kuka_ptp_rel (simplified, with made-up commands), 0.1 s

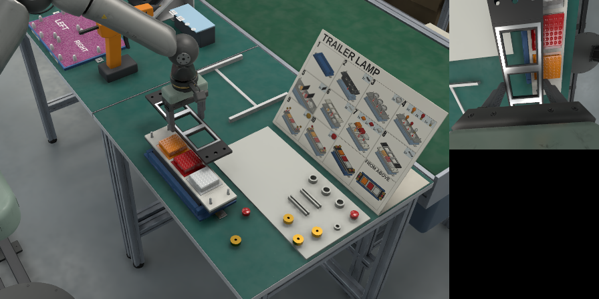R joints -16 45 -35 91 30 54 62, 605 -76 103, 0 0 -100, -100 3 0, 79. Torso joints 515. Base. Camera 39 -1030 1089, 42 58 -70, 81 -58 1

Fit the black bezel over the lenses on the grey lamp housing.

PTP_REL {A1 1.84, A2 -1.05, A3 -0.04, A4 1.82, A5 -0.23, A6 -0.83, A7 -2.66}
GRIP(73.4)
